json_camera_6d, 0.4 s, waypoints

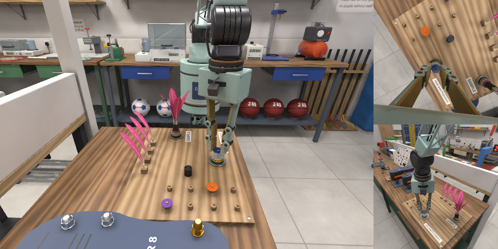R 101 66 626, 0 89 46, -79 -28 54, 30. Camera 411, 0 -89 -46
{"arm": {"position": [0.101, 0.066, 0.626], "rotation": [-0.614, 0.363, -0.701, -0.790, -0.283, 0.544], "gripper": 0.030}}

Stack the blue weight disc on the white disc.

{"arm": {"position": [0.101, 0.071, 0.630], "rotation": [-0.614, 0.361, -0.702, -0.790, -0.283, 0.544], "gripper": 0.021}}
